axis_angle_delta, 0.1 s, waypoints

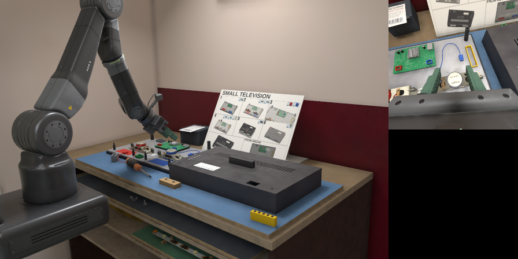R 602 102 124, 71 -10 -69, -14 -99 1, 50. Base. Camera -338 -994 482, 68 69 -23, 71 -71 -4

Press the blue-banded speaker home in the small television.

position: 0.0 -0.1 -1.6; rotation: 0.58 0.82 0.06 1.2
base: 0.0 0.0 0.0
